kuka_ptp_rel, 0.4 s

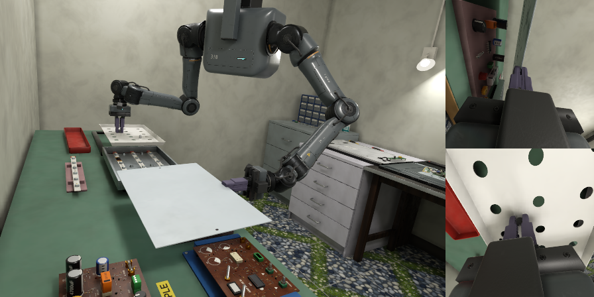R joints -18 5 33 116 47 -109 44, 227 -500 95, 0 0 -100, -87 50 0, 11. L joints -7 46 -39 85 23 30 132, 481 277 103, 87 -50 0, 0 0 100, 1. Torso joints 531. Base. Camera 1191 663 414, -84 -49 -24, -52 84 11

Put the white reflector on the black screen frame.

R: PTP_REL {A1 4.93, A2 1.14, A3 16.09, A4 -8.03, A5 -1.09, A6 -0.27, A7 -16.04}
R: GRIP(0.0)
L: GRIP(0.0)
